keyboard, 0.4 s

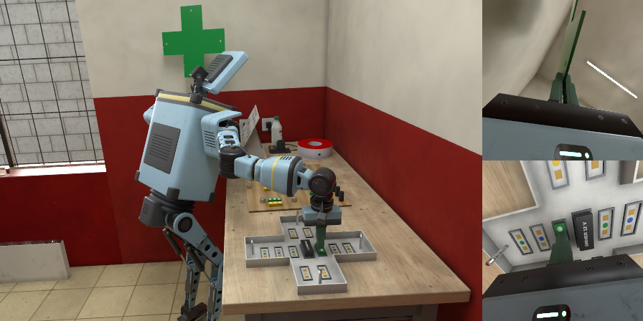R 221 604 955, 0 100 0, -100 0 -3, 0. L -251 158 2080, 3 -100 7, -32 -8 -95, 4. Base. Camera 635, -1 32 95, 100 5 0

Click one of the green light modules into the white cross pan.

R> d1 r34 w3 q1 L> x4
